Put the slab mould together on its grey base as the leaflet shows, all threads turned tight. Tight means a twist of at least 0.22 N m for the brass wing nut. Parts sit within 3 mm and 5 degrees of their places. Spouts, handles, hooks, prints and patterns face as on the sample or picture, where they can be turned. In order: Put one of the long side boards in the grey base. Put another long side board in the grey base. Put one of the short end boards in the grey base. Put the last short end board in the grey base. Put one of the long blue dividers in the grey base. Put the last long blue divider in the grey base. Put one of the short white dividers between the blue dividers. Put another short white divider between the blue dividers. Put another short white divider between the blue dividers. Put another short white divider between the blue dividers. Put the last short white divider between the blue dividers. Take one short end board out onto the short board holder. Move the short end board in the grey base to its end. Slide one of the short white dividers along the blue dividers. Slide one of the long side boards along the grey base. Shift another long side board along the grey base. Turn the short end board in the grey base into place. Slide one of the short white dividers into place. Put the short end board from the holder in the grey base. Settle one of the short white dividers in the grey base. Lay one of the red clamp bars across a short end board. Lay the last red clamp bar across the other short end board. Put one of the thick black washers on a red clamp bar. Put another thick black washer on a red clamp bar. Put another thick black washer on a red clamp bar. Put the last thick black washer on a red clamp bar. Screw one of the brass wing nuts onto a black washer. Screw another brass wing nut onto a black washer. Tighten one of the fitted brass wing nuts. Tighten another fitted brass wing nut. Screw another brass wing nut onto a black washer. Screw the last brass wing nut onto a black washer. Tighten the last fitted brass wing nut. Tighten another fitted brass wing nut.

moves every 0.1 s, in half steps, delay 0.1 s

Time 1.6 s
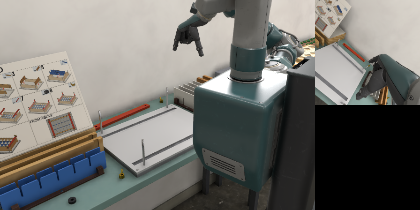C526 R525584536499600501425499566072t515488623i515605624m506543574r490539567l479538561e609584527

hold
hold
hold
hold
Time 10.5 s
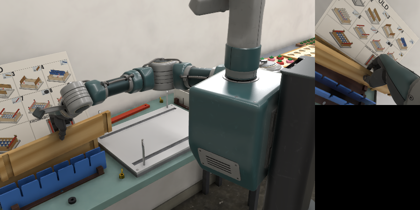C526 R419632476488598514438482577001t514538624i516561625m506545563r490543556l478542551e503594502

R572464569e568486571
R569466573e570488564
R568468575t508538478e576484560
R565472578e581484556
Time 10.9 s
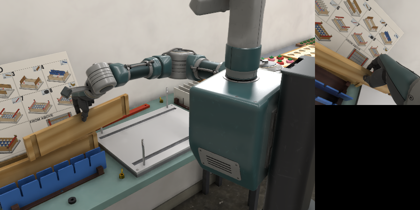C526 R434624493488598514438482577001t514538624i516561625m506545563r490543556l478542551e517591518

R561472581
R557474583501500497500
R557474583
R559474582e586488532
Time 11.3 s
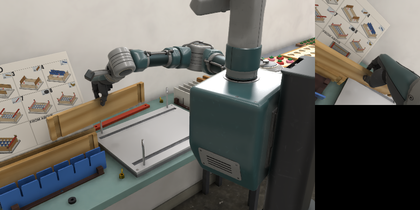C526 R447619511489598514438482577001t515537624i516561625m506545563r490543556l478542551e535588529

R561472581e590486526
R561472579e591490522
R561472579e586490515
R561476579e583494510
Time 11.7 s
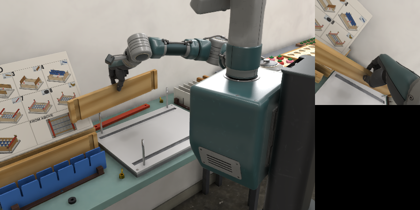C526 R461613530490598514438482577001t515537624i516561625m506545563r490543556l478542551e555586535

R561472579e579494504
R556486570e570498501
R546502561
R535528544
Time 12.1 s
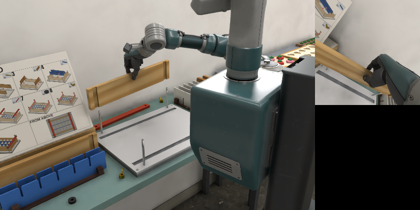C526 R473610547490598514438482577001t515537624i516561625m506545563r490543556l478542551e572585536

R524552528
R512578513
R506592505
R502592499e507530496
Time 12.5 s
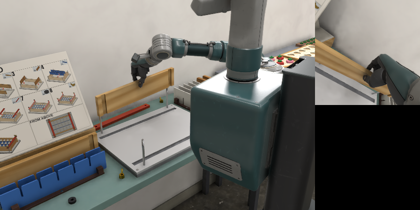C526 R478624553490598514438482577001t515537624i516561625m506545563r490543556l478542551e580589536

R501580496e505524496
R501562496502500499500e501518497
R501546496
R499524496
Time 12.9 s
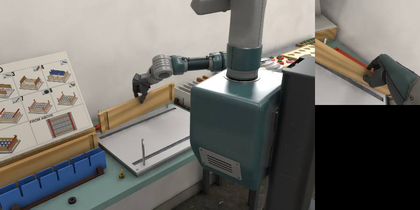C526 R478640553490598515438482576001t515537624i516561625m506545563r490543556l478542551e581595535

R499510496
hold
R501498497
hold
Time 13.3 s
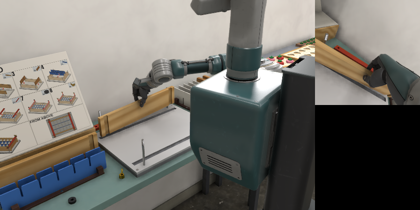C526 R477643553490598515438482576001t515537624i516561625m506545563r490543556l478542551e581597535

hold
hold
hold
hold
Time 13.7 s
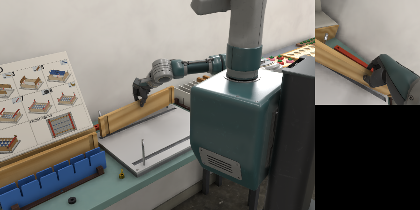C526 R478643553490598515438482576001t515537624i516561625m506545563r490543556l478542551e581597535

R501496496
hold
R499496496
Rt508538478
hold
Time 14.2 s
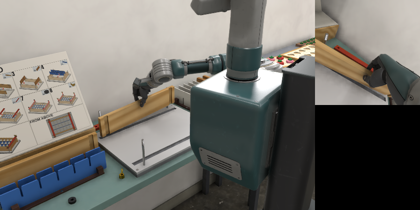C526 R478643553490598515438482576001t515537624i516561625m506545563r490543556l478542551e581596535

hold
hold
hold
hold
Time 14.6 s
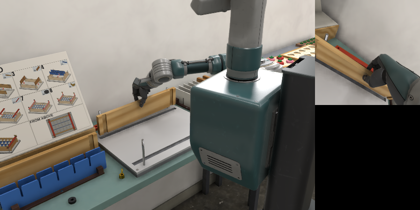C526 R477643553490598515438482576001t516537624i516561625m506545563r490543556l478542551e581597535

R501498496500502500500
R501500496
R501504496500504500500
R503506497500506500500
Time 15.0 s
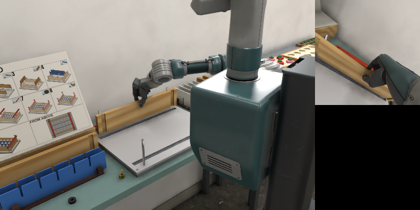C526 R477643553490598515439482577001t516537624i516561625m506545563r490543556l478542551e581597535

R503508497500506500500
R503506495501506502500
R501506496
R501506496500502500500
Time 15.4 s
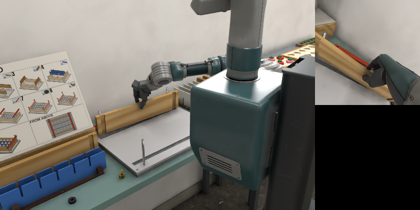C526 R478645553491598515442482580001t517537624i516561625m506545563r490543556l478542551e580598535

R501508496
R501506497500498500500
R501506496
R499504496499500503500
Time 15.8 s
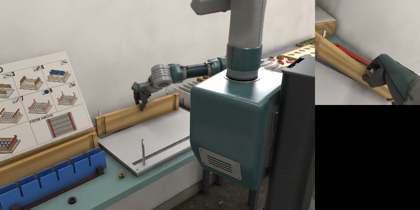C526 R478647552490598515443482580001t517537624i516561625m506545563r490543556l478542551e580599535

R498506494
R499510498
R499498498
hold
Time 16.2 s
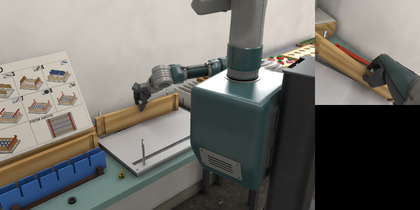C526 R478648552489598515443482580001t517538624i516562625m506545563r490543556l478542551e580599534

hold
hold
R501498496
Rt505538478
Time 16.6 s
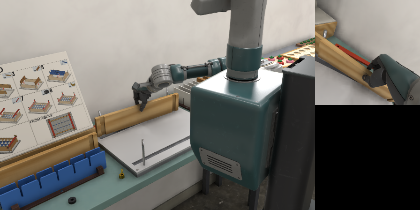C526 R478648552489598514443482580001t517538624i516562625m506545563r490543556l478542551e580599535

hold
R501498497500498500500
R501498497500494500500
R501496497500492500500
R504496499500492500500
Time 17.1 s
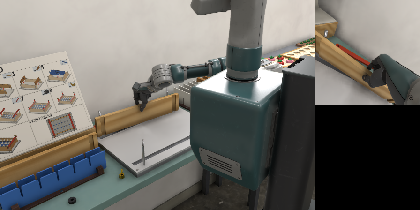C526 R478648552489598514441482579001t517538624i516562625m506545563r490543556l478542551e581599534

R504496499502492499500
R502496499502492499500
R499500498
R499502496
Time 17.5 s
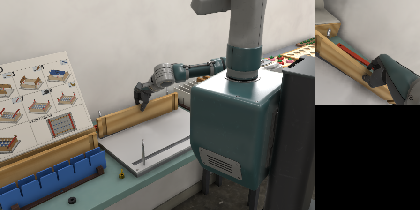C526 R478648553489598514436482575001t517538624i516561625m506545563r490543556l478542551e583598534

R498504494t504538479
R498506494498500501500
R499498498500500500500
R499498496
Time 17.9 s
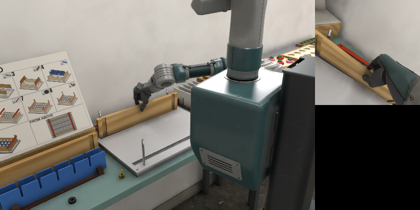C526 R478648552488598514436482575001t517538624i516562625m506545563r490543556l478542551e583599534

hold
R501498496
hold
hold
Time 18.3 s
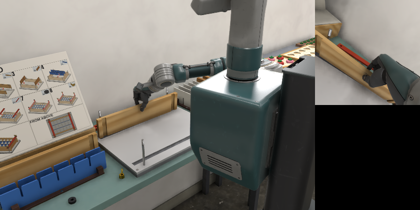C526 R478648552489598514436482575001t516537624i516561625m506545563r490543556l478542551e583599534

R499498496
hold
R499496496t503538478
R501494496501498497500
R501494497501496497500
R502498499502494499500
R502502499
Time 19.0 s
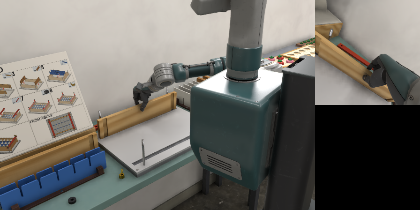C526 R478647552490598514435483574001t516537624i516561625m506545563r490543556l478542551e582598534

R501504496500498500500
R498506494498500501500
R499508496
R499498498500500500500
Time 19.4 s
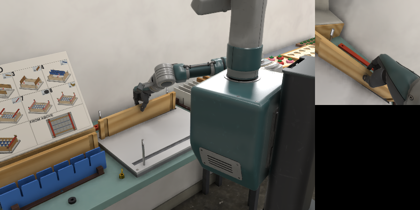C526 R478648552489598514434482573001t515538624i516562625m506545563r490543556l478542551e583598534

R501498496t504537479i509459475
hold
hold
hold
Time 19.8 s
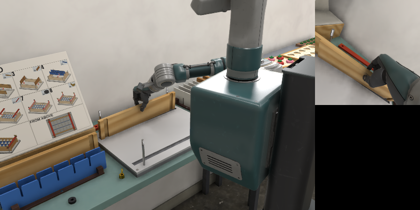C526 R478648552489598514434482573001t515538624i515562625m506545563r490543556l478542551e583599534

hold
R499496496
R499492496
R499490496
R499490498
R501492497
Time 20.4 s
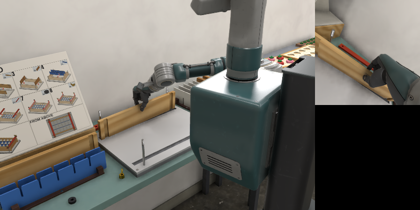C526 R478647552489598514434482573001t515537624i515561625m506545563r490543556l478542551e583598534

hold
hold
R499496498
hold
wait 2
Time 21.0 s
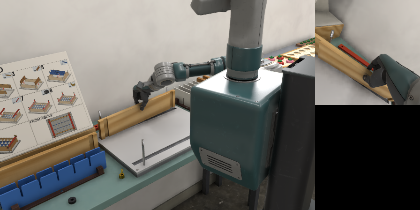C526 R478646552489598514434482573001t515537624i515561625m506545563r490543556l478542551e583598534

R501496497500502500500
R501498497500504500500
R499498498500506500500
R500498500501508502500
R502498499
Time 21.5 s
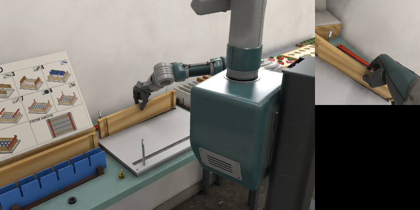C526 R478646552489598514436482575001t515537624i515561625m506545563r490543556l478542551e582598534

R502500499
R502502499
R501504497500498500500
R501504496
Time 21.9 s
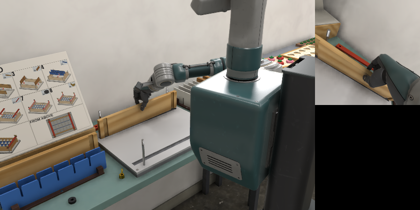C526 R478647553489598514437482576001t515538624i515561625m506545563r490543556l478542551e582599534

R498504494498500501500
R498504494
R499504498499500503500
R502504499
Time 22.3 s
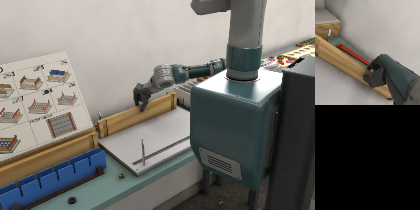C526 R478649552488598513437482576001t515538624i515562625m506545563r490543556l478542551e582599534

R501504497
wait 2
R499502498t501520492i504477491
Rt501500500i500499500
Rt500499500i500501500
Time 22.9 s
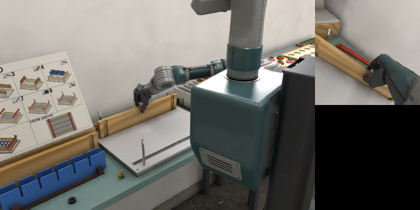C526 R478650553487598513437482576002t515537624i515562625m506545563r490543556l478542551e583600534

R501502496t500499500i500502500
Rt500499500i500501500
Rt500498500i500502500
Rt500492500i500505500m500499504r500499504l500499503
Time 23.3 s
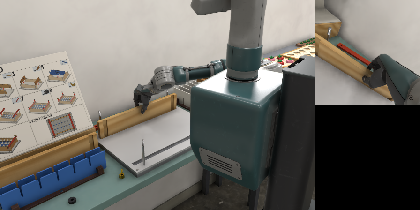C526 R478650552488598513437482576006t515535624i515565625m506545563r490543556l478542551e583600534

Ri500505500
Ri500503500m500498507r500498507l501498506
Rt500498500i499500500m500499507l500499503
R501496497i500498500m500500506r500501503l500500503
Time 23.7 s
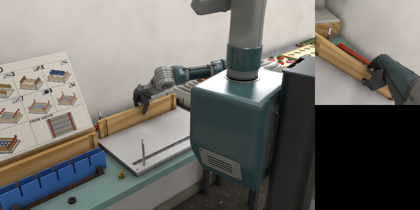C526 R478650552488598513437482576014t515527624i515570625m506543569r490541562l478540556e583600534

R501490497i500496500r500500502l500500502
R499480498i500497500m500500502r500500502
R499470496r500499502
R495462491l501500501
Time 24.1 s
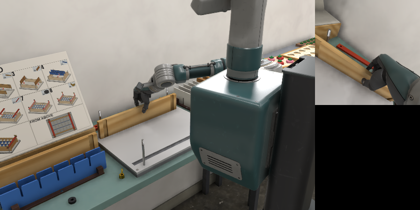C526 R478647552488598513437482576013t515527624i515567626m507543573r490541565l478540558e583599534

R485456480
R472458465500502500500
R459466450l500499501e452490507
R448478435500502500500
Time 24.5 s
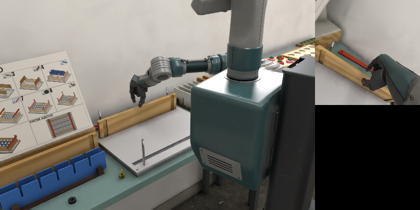C526 R474639547487598513438482576013t515527624i515567625m507543574r490540566l479540559e579598535

R437490421500502500500
R431498415500504500500
R429502413
R428502412502502499500e400508481
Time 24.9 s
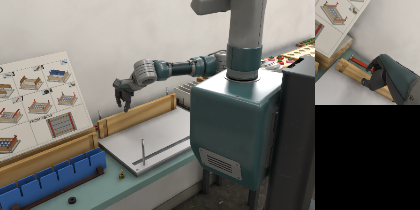C526 R460637531488598513440482578013t515527624i515567625m507543574r490540566l478539560e562599535

R429502413502502499500e397504474
R427502416500502500500e399506467
R425502417e403510459
R424502417e405508452
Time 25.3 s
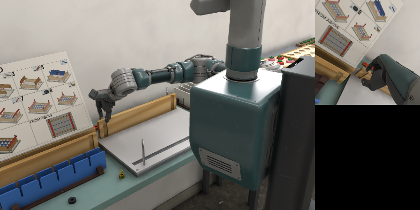C526 R444638512488598513441482578013t515527624i515567625m507543574r490540566l478539560e539601529

R424502419e407504445
R423502422e412498442
R419502423502498499500
R418502425
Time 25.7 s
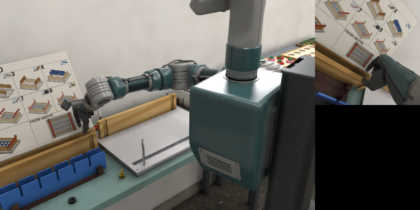C526 R427638495489598513440483578013t515527624i515567625m507543574r490540566l478539560e519601517

R416502428
R420504433501498502500e432484423
R426508439e442470428
R441508452500498500500e452478433
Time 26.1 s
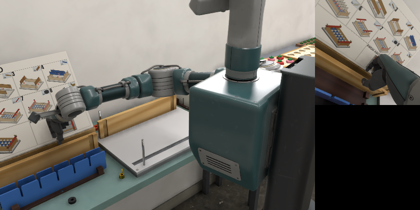C526 R409640480489598514439483577013t515527624i515567625m507543574r490540566l478539560e502600500

R458510465500498500500
R474512479
R490510488
R499506496
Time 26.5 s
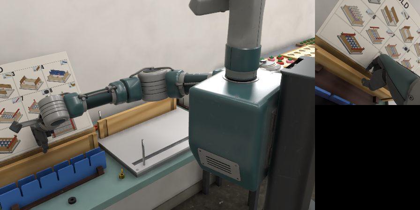C526 R400642474489599514438483577013t515527624i515567625m507543574r490540566l478539560e495597489

R502502499
hold
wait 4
R503500501
hold
